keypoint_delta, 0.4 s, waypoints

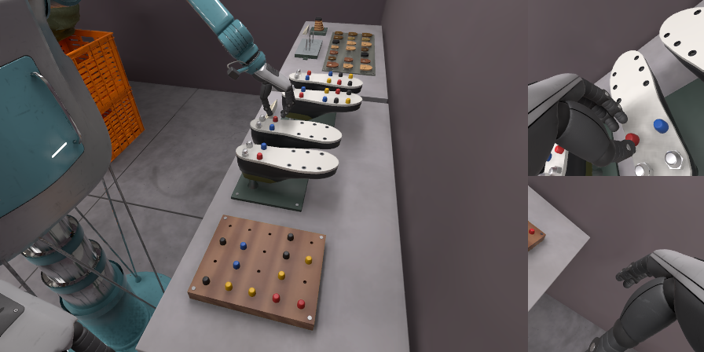R -200 346 96, 0 100 0, 94 0 -34, 96, tips 15 -12 123, 21 106 124, 4 106 125. L 30 450 755, 0 100 0, -100 0 5, 22, tips 15 -28 124, 24 -66 125, 7 -65 126. Base. Camera 586, -1 68 73, 100 1 0

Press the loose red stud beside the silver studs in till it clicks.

R500500500 L516507500504500500495500500t500500500i500500500m500500500 B500500500
